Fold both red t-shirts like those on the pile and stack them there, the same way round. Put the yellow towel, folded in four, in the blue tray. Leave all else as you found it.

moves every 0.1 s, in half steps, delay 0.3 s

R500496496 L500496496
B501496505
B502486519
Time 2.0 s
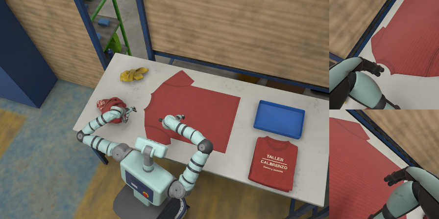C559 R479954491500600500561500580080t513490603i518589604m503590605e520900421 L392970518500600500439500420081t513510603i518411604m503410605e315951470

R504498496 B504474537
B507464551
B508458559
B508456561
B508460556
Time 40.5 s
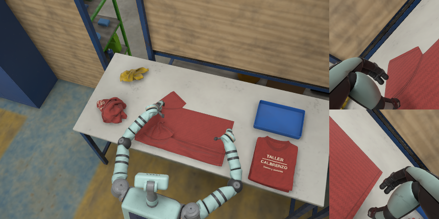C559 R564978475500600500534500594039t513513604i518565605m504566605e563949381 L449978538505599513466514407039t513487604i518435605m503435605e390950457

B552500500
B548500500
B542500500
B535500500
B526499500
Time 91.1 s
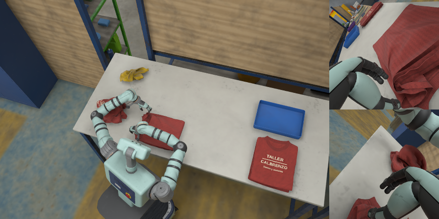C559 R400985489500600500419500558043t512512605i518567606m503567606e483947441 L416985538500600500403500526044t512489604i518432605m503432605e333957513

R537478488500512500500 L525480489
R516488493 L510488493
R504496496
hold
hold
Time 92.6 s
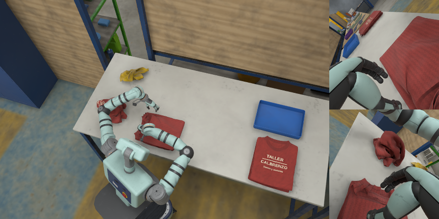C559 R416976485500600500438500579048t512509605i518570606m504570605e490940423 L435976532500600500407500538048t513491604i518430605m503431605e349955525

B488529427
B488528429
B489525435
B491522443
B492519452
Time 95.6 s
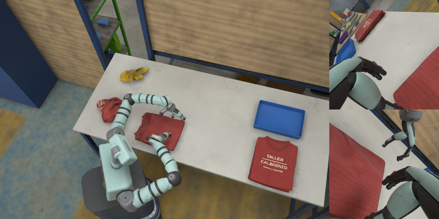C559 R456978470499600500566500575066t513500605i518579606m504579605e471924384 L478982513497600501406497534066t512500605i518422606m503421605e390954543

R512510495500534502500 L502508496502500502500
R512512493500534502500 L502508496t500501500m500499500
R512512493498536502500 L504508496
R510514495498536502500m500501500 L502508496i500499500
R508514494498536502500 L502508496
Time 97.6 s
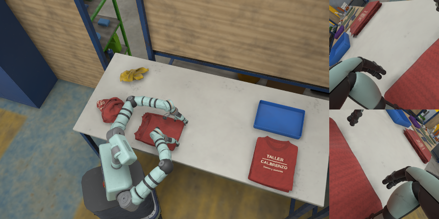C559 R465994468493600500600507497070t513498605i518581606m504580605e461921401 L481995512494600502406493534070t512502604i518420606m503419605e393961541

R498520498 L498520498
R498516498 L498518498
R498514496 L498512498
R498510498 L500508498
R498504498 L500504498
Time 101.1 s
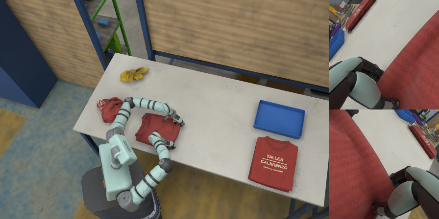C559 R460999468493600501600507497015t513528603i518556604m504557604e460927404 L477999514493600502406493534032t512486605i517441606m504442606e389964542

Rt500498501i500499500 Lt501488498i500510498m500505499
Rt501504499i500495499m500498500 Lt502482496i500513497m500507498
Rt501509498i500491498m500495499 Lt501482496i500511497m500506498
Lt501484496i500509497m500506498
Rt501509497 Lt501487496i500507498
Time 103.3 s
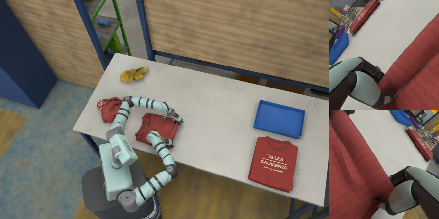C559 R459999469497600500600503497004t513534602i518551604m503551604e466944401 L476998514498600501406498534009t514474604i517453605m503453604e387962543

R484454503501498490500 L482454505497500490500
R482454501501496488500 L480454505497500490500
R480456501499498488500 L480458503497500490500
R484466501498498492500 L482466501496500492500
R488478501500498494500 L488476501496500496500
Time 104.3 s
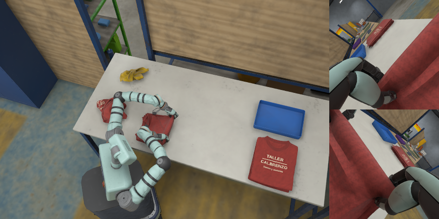C559 R453980471514599500599486500004t513534602i518551604m503551604e457923406 L469980516513599495407514534009t513474604i517453605m503453604e373950545

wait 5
R498496496
hold
hold
R502482496500496500500 L498482498500498498500
R506466494500492500500e503476486 L498464498500496498500
R508450492502488498500e497456478 L498448496500494498500
R509438490502486498500e504460470 L496440496500490498500
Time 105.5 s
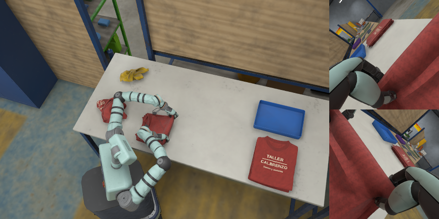C559 R453980471514599500599486501004t513534602i518551604m503551604e457923406 L469980516513599495407514533009t513474604i517453605m503453604e373950545

R511436489500486498500 L496436496500490498500t501484495
R515434491500486498500 L498434496500490498500
R515438491500486498500 L498436496500490498500
R513436489500486496500 L496436496498490496500i500511496m501505498
R513436489502486492500 L496436494498488492500
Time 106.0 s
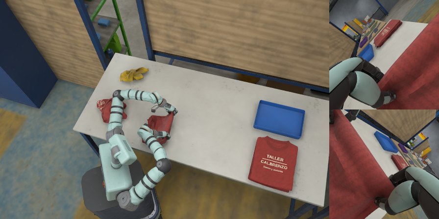C559 R456965469515599502598485513004t513534602i518551604m503551604e458913399 L469965516515599496405516526009t513474604i517453605m503453604e372943545

R515436489502488492500e512494475 L494434494500488492500
R515436487502488492500e513500477 L494434492500488492500t501483495
R517436487502488492500 L497436490498488492500
R519438487502488492500 L497438490498488492500
R519440487502488492500 L495438490498488492500t502483494m500506498
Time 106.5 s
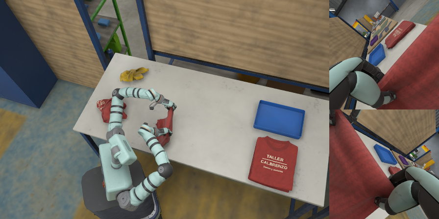C559 R461948467520598505595480525004t513534602i518551604m503551604e460909391 L469948515521598497403521516009t513474604i518453605m504453605e373937544

R519440485502488492500 L495440488498488492500i499511496
R521442483505490490500 L497442486501486490500
R523444481505490490500 L499444484503484488500
R525446479505490490500e517514477 L499444480501484490500t502483494
R527446478507490490500 L501444476501484490500m500507497
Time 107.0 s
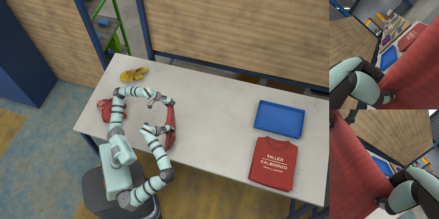C559 R467930464527596511589471536004t513534602i518551604m503551604e463907382 L468930513529596499404529502008t512474604i517453605m503453605e377932543

R529448476507488490500 L504446474503484488500i500511495
R532448474505488488500 L506448472503484488500
R534450474505490488500 L506448470501484488500
R536450474505490490500 L506450466501484488500i500511496
R536454472507490490500 L506452466501486490500
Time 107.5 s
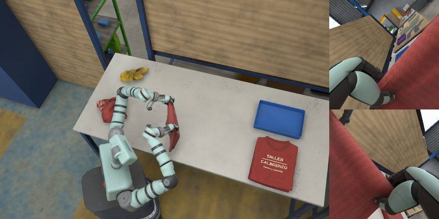C559 R475917459533593518582462543004t514534602i518551604m503551604e467909376 L470917508538592505408538489008t512474604i517454605m503453605e384929541

R527464476504492492500 L506462472500488492500
R519476483502494494500 L503474480502492492500t503482494
R508484492 L499486490502496496500
hold
hold
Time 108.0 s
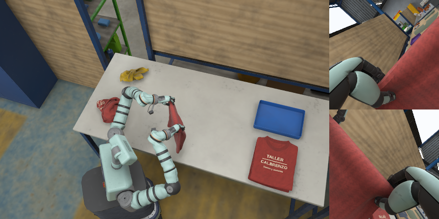C559 R484906453539589525575454548004t514534602i518551604m503551604e470912368 L472906500545589511414546478007t512474604i519455605m503453605e394923537

L498496498
hold
R498498494502500500500
hold
hold
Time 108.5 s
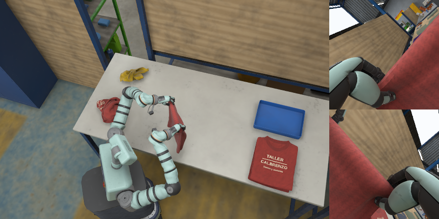C559 R485905453539588525574453549004t514534602i518551604m503551604e471912368 L472905500545588512415547477007t512474605i519455605m503453605e395922536

hold
hold
L498496496
hold
hold
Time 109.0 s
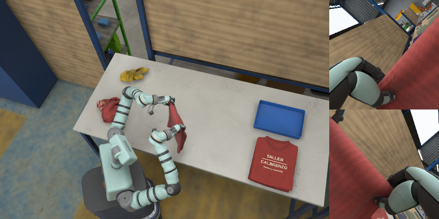C559 R485905453539588526574453548004t514534602i518551604m503551604e471913367 L472905500545588512415547477007t512474605i519455605m503453605e395922536

hold
hold
hold
hold
hold
B501497502
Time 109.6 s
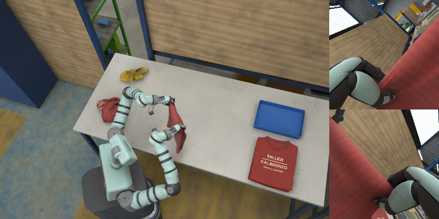C559 R485905453539588526574453548004t514534602i518551604m503551604e471913367 L472905500545588512415547477007t512474605i519455605m503453605e396922536

B503492504
B504487506
B505483508
B507480511
B509476513
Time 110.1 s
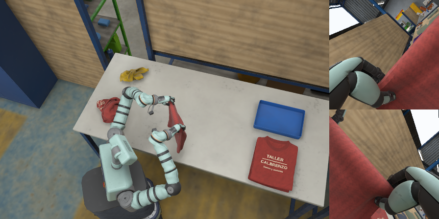C559 R485905453539588526574453549004t514534602i518551604m503551604e472913366 L472905500546588512415547477007t512474605i519455605m503453605e396922535

B510472515
R498496498 B511468517
B513464518
B514460520
B515457522
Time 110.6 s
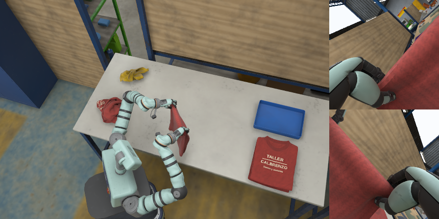C559 R491905447538588528571453552004t514534602i518551604m503551604e481913361 L476905494545588514416547473007t512474605i519455605m503453605e398922526

B517454524
B518451526
B519448528
B520446529
B521443529
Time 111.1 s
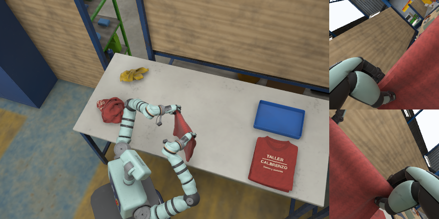C559 R502905438536588531567453557004t514534602i518551604m503551604e499913351 L483905483544588518419547466007t511474604i519455605m503453605e402922509

B521441530
B522439532
B524437534
B524435534
B524434535
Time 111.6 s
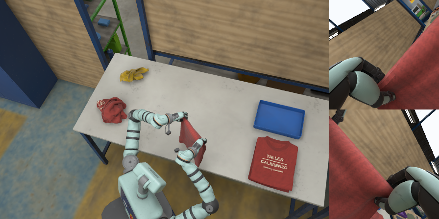C559 R519905427532588535559453565004t514534602i518551604m503551604e530913339 L495905469541588523423547456007t511474604i519455605m503453605e412922482

B525432535
B526431536
B526432536
B526432536
B525431536
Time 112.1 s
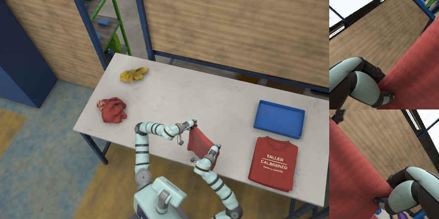C559 R537905418527588538551453572004t514534602i518551604m503550604e555913333 L507905457538588528429547447007t511474604i519455605m503453605e423922462

B525431536
B526432536
B526432536
B525433535
B524435534
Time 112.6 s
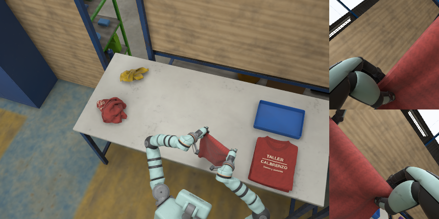C559 R561905409521588542539453579004t514534602i518551604m503550604e596913328 L526905443533588534438547437007t510474604i519455605m503453605e444922433

B523436534
B523437533
B523439532
B522441531
B520444529
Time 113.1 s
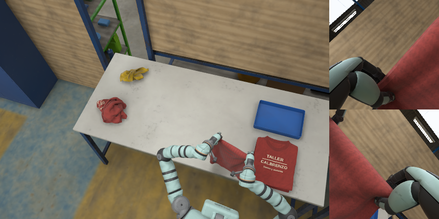C559 R582905406515588544529453583004t514534602i518551604m503550604e622913329 L543905435528588538446547430007t510474604i519455605m503453605e460922417

B519447528
B519449527
B518452525
B516455523
B514459522
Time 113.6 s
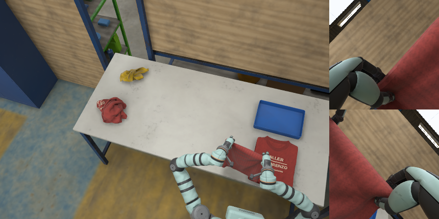C559 R602905404510588546519453586004t514534602i518551604m503550604e650913333 L559905429524588541455547424007t510474604i519456605m503453605e479922401

B513462520
B512466518
B511469516
B510473514
B508477512
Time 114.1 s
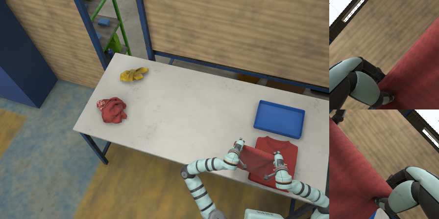C559 R617905405506588547511453588004t514534602i518551604m503550604e674912339 L573905425520588543462547420007t510474604i519456605m503453605e497922389

B506482510
B505486508
B504489505
B502493503
hold
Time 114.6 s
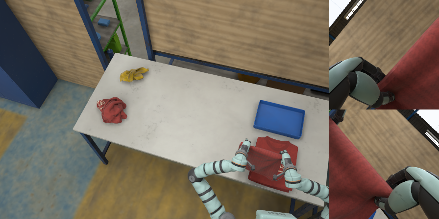C559 R625905406503588547507453588004t514534602i518551604m503550604e683912342 L580905424518588544466547419007t510474604i519456605m503453605e504922385

hold
hold
hold
hold
hold
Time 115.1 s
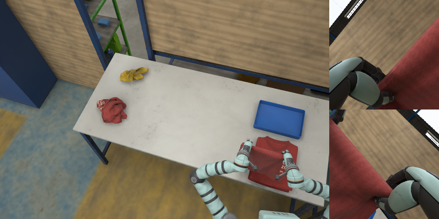C559 R626905406503588547506453588004t514534602i518551604m503550604e686912343 L581905424517588544467547418007t510474604i519456605m503453605e506922384

hold
hold
hold
hold
hold
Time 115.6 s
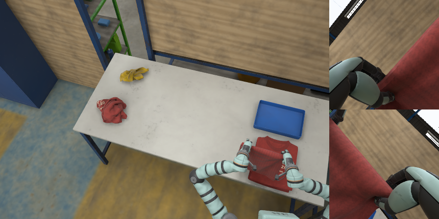C559 R626905406503588547506453588004t514534602i518551604m503550604e686913343 L581905424517588544467547418007t510474604i519456605m503453605e506922384

R514498503 L514496503
R525498512502500500500 L525496510502500500500
R539498520504498500500 L537498518504498498500
R545498525504498500500 L545500525504498498500
R549500527506500500500 L547500525504498498500
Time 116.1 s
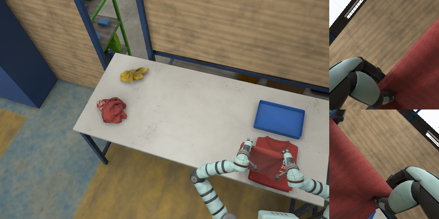C559 R629905407503588547506452588004t514534602i518551604m503550604e687914343 L583905425517588544467548418007t510474604i519456605m503453605e508922386

R546500529506500500500 L545498525504498498500
R544500529504498498500 L543498525506498498500
R543500527504498498500 L543500527506500498500
R542502529506500500500 L541502526504500498500
R542502531506500500500 L540502528504498498500
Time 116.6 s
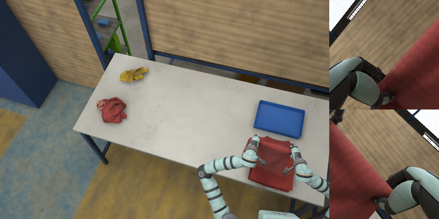C559 R640906415502586551505449586004t514534602i518551604m503550604e692920343 L594906433518586547469550419007t510474604i519456605m503453605e517923391

R540502530506498500500 L540502528506498498500
R540504530 L538504530506498498500
R538504532504498498500 L536504532506500498500
R534504534506500498500 L534504532506500496500
R532504534506500500500 L532504534
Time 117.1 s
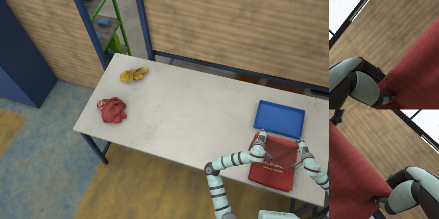C559 R653907426502584554503446584004t514534602i518551604m503550604e697927343 L607907443518584551471554421007t510474604i519456605m503453605e531925396

R532504536506498500500 L530504534504498498500
R532506536 L530506534506498498500
R532508536504500500500 L530508536
R530510536506500500500 L530508536504500498500
R530512536506500500500 L530510536506500498500
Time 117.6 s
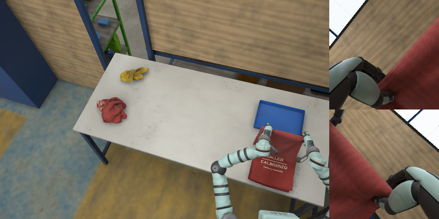C559 R661909436502582558502442582004t514534602i518551604m503550604e697930344 L615909452519582554472557423007t510474604i519456605m503453605e538927398

R530512536506500500500 L528514536506500498500
R530514536 L528514536504500496500
R528516536504502498500 L528516538504500496500
R528518536506502498500 L528518536506500498500
R530518536506500500500 L528518536506500498500
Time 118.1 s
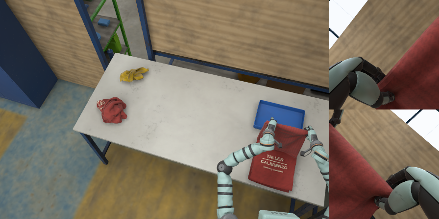C559 R671914448501579561502439579004t514534602i518551604m503550604e695934346 L625914465521580557473561425007t510474604i519456605m503453605e549931399

R528518534506500500500 L528516536504500498500
R521514525 L522512527504500498500
R513508517 L513508515
R506500506502500500500 L504502504
hold
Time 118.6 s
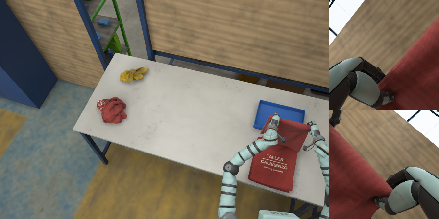C559 R678919458502577564502436577004t514534602i518551604m503550604e692936349 L632919475521577560474563427007t510474604i519456605m503453605e557932398

L498496496
hold
hold
hold
R496496494
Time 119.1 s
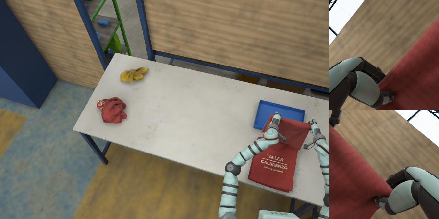C559 R680920460502577564503436576004t514534602i518551604m503550604e690936349 L633920477522577560474564428007t510474604i519456605m503453605e559933398

R494496494
hold
hold
hold
hold
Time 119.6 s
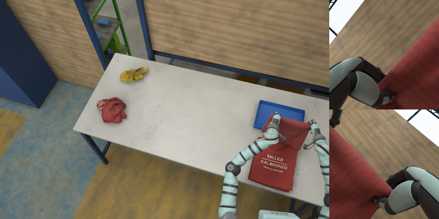C559 R679920460502577564503436576004t514534602i518551604m503550604e690936349 L634920477522577560474564428007t510474604i519456605m503453605e560933398

hold
hold
hold
hold
hold
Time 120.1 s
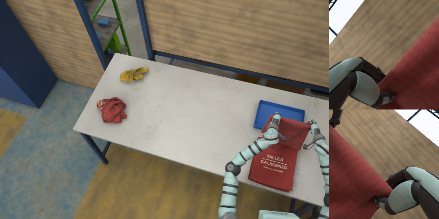C559 R679920460502577564503436576004t514534602i518551604m503550604e690936350 L634920477522577560474564428007t510474604i519456605m503453605e560933398

hold
R496508492500504500500 L496508494
R495520488500506500500 L495520488
R493526482500508500500 L493526482
R490526473500508500500 L489526475
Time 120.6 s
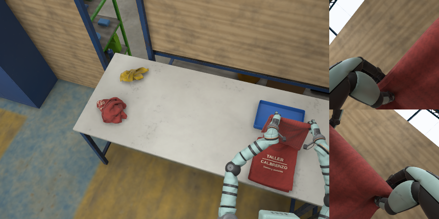C559 R679921460502577564503436576004t514534602i518551604m503550604e690936350 L634920476522577560474564428007t510474604i519456605m503453605e560933398

R486522463500506500500 L486520465e470516506
R484516457 L484516457
R483512453 L483514453
R483512453e527514480 L483512453
R483516455e523514481 L482514457
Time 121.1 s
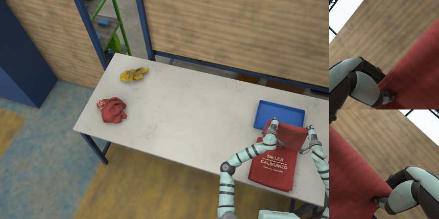C559 R677928454507576564508435576004t514534602i518551604m503550604e696943347 L631928470522576561474565428007t510474604i519456605m503453605e553938400

R484518459 L484518459
R486522461496498500500 L486524461498500502500
R486526463 L486526463496500502500
R486526465496500500500 L486526465
R486526465 L486526465
